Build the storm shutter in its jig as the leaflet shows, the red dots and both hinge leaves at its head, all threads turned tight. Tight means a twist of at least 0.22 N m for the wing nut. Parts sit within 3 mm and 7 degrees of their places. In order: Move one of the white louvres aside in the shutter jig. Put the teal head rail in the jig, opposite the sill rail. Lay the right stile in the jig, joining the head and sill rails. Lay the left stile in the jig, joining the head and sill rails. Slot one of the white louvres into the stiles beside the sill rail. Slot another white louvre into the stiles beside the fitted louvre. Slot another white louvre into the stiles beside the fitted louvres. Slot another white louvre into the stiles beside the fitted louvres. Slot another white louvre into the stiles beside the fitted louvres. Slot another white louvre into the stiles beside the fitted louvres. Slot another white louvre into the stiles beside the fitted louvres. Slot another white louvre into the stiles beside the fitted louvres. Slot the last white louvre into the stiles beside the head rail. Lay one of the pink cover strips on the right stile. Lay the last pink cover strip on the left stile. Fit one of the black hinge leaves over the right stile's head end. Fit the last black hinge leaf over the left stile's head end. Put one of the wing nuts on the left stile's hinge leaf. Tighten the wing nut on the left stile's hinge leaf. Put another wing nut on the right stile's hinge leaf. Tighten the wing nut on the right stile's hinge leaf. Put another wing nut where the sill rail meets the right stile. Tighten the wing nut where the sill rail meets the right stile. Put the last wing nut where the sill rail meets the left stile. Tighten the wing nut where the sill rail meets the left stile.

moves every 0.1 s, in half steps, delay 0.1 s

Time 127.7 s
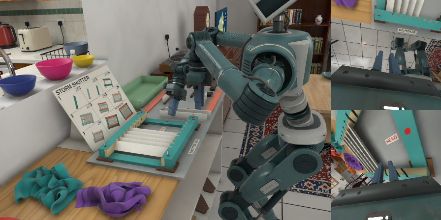C523 R501633546472583451556555561015e555562629 L523595473500600500542500591018e549568407

R560506602522560478500e538424518
R561506604521560477500e539444521
R564504604520560475500
R565504602516560473500e542490539
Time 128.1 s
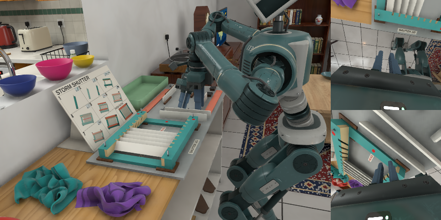C523 R513633568469592477585537537015e563545634 L523595473500600500542500591018e549568407

R566504603515560472500e547506549
R566504600510560471500e553520555
R567504601507560469500e559522554
R564506592504556470500e558532551
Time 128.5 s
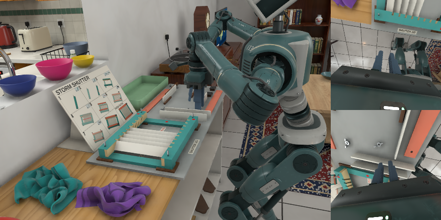C523 R527634589482598496598518499015e574544644 L523595473500600500542500591018e549568407

R555510580502548473500e553530544
R541514555501534479500e536524529
R523514532502520489500e520522517
R510510515501510494500
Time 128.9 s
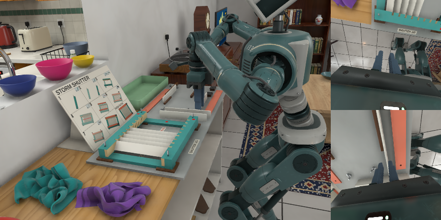C523 R538636603498600499595502469015e586550653 L523595473500600500542500591018e549568407

hold
R500500500
hold
hold
hold
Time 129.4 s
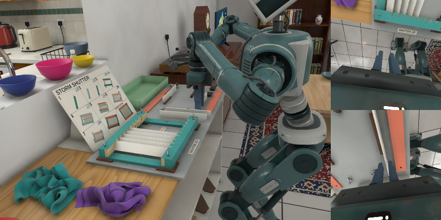C523 R538637604500600500594500466015e587552654 L523595473500600500542500591018e549568407

R500506500
R501514503
R501522503
R501530503502502501500
R501532503e493528503
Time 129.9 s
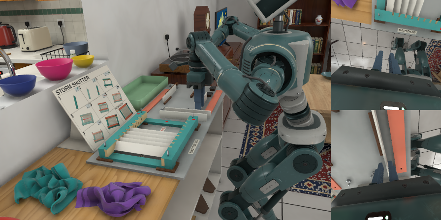C523 R538639605500600500594500466015e586553654 L523595473500600500542500591018e549568407

R500532500e495534504
R499524502e498526503
R500514500
R500506500500500500500
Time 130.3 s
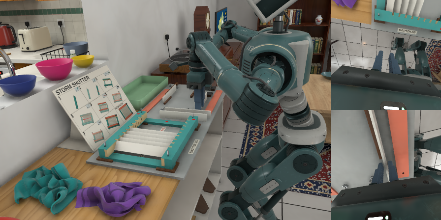C523 R538646605499600500594501466015e585559655 L523595473500600500542500591018e549568407

hold
hold
R500500500500500500485
hold
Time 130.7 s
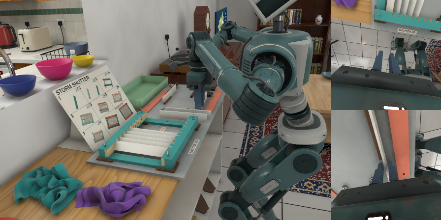C523 R538646605499600500594501466015e585559655 L523595473500600500542500591018e549568407

hold
hold
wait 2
R500490500
R500480500
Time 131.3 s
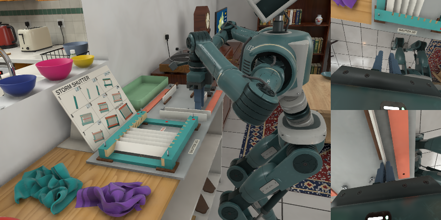C523 R538646605499600500594501466004e585559655 L523595473500600500542500591018e549568407

R500466500
R497454498500498500500
R488446486502490504500
R478448470504478509500
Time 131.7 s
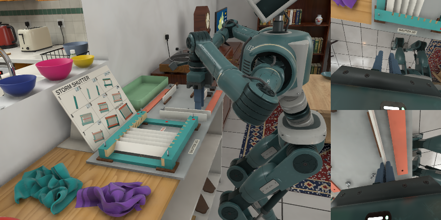C523 R538640605499600500594501466004e587556655 L523595473500600500542500591018e549568407

R460452446504464516500
R447456429503452523500e455472466
R437462415501444529500e450476463
R434470409498440531500e451486461
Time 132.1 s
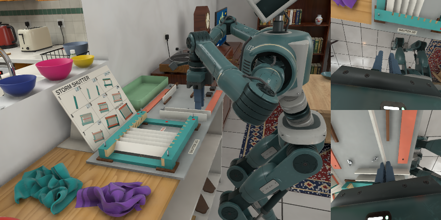C523 R531629595488599502599512490004e580551651 L523595473500600500542500591018e549568407

R434480404495440532500
R432488400490438532500
R433494399487436529500
R434498397485438528500
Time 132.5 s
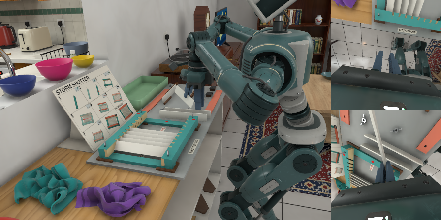C523 R517625574468594489588534532004e570550643 L523595473500600500542500591018e549568407

R435504398482438526500e459540471
R438510397478438524500e460548469
R441518399475438522500e461564467
R446526404474442520500
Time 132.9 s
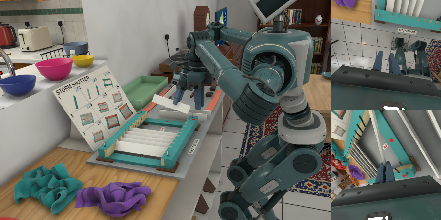C523 R503625552463584461558554561004e561558636 L523595473500600500542500591018e549568407

R454532421477452514500
R465532442480464509500
R480528467488478504500
R490522485495490501500
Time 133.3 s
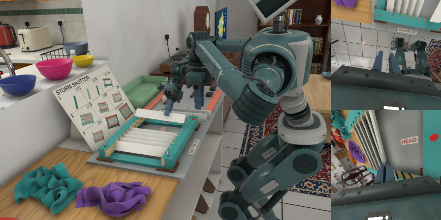C523 R493631535473572437528569567004e554576628 L523595473500600500542500591018e549568407

R496510495
hold
R501502503500500500500
hold
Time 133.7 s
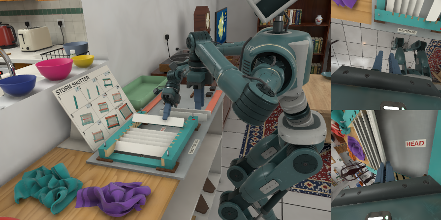C523 R492633533476571434524571566004e553580626 L523595473500600500542500591018e549568407

hold
R500502500
R498504499500498500500
R499506497
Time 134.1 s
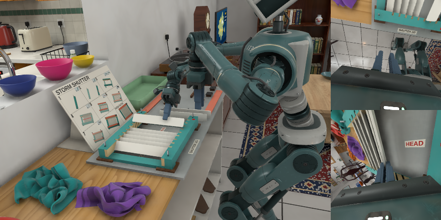C523 R492634533476571433524571566004e553580626 L523595473500600500542500591018e549568407

R499506497
R499506497
R499508497
R499508497
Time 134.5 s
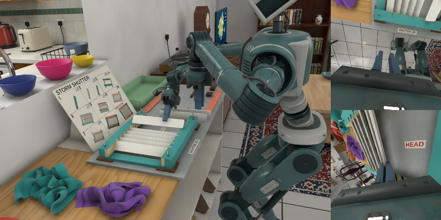C523 R492635532476571433523571567004e553581626 L523595473500600500542500591018e549568407

R497510493
R496512488
R495516485
R494518483
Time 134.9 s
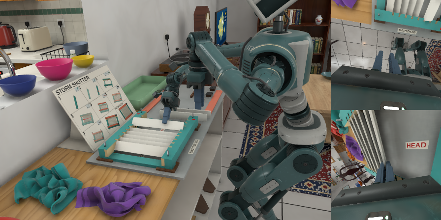C523 R491637531476571433523571567004e552583624 L523595473500600500542500591018e549568407

R494520480
R492520481
R494518483
R497514486
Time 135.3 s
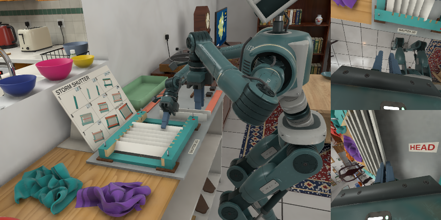C523 R490641527476571433523571567004e551585620 L523595473500600500542500591018e549568407

R496510491
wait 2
R500502500
hold
R500502500500500500514
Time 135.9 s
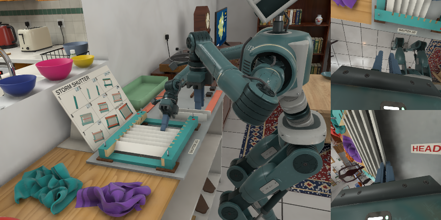C523 R489643525476570433523571566004e550587618 L523595473500600500542500591018e549568407

hold
hold
hold
R500498500
R501494505
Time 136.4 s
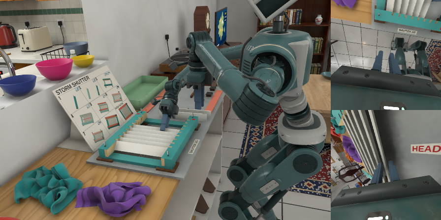C523 R489643525476570433523571566018e550587618 L523595473500600500542500591018e549568407

R504486512
R511470525504500498500
R518458539512500496500
R528458561524500491500
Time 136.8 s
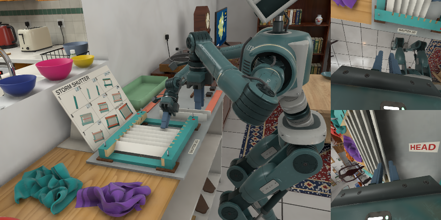C523 R490640528476571434524570567018e551585620 L523595473500600500542500591018e549568407

R538466577535498488497e509416531
R548480592544498485500
R555494603551498482500
R557504611555498479500
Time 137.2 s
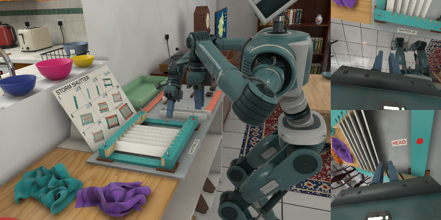C523 R498633543482586452528551581015e553569627 L523595473500600500542500591018e549568407

R555506610555496479500
R547508596548498482500
R540512580540498487500e503464495
R526514550527498490500
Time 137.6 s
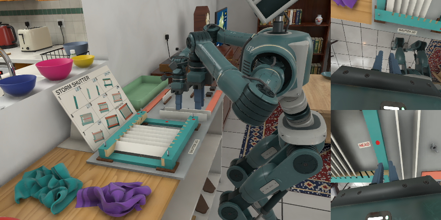C523 R509634565495599487531514594015e556558629 L523595473500600500542500591018e549568407

R513512524515498495500
R505510510
hold
hold
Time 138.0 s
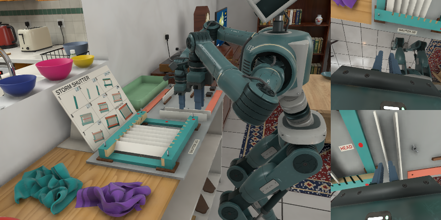C523 R513636572499600500531500595015e556555629 L523595473500600500542500591018e549568407

hold
hold
hold
R499500497
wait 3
R500506500
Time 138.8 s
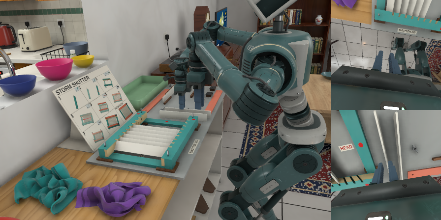C523 R513637572499600500531500595015e556555628 L523595473500600500542500591018e549568407

R499512502
R501522503500502500500
R501530503
R500534500
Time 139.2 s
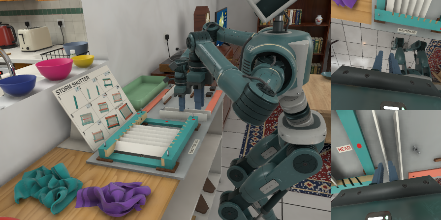C523 R513640572499600500532500595015e555556628 L523595473500600500542500591018e549568407

R500530500
R500524500
R500514500
hold
